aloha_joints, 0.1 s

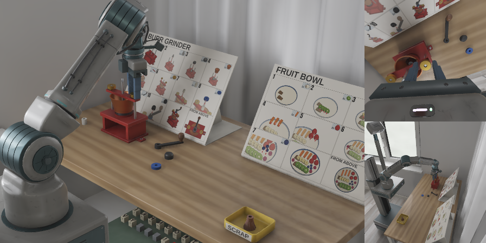R joints 0 48 46 77 -35 69 -112, 599 269 160, 0 0 -100, -32 -95 0, 37. Torso joints 496. Camera -546 -1069 858, 65 64 -41, 70 -71 1
[-0.001, 0.843, 0.808, 1.348, -0.615, 1.207, -1.957, 0.34, 0.496]

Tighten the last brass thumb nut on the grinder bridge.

[0.019, 0.853, 0.845, 1.357, -0.644, 1.207, -2.122, 0.34, 0.496]
